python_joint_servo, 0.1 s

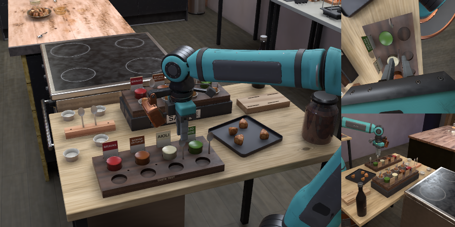R joints -37 -26 125 -1 82 -48, 325 189 929, 0 -3 -100, -100 10 0, 21. Camera -599 651 1587, 79 -36 -50, -42 -91 0
arm.servo_j([-0.638, -0.453, 2.183, -0.023, 1.434, -0.831])
arm.gripper.move(0.021)

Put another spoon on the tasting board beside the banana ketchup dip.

arm.servo_j([-0.633, -0.406, 2.088, -0.023, 1.483, -0.837])
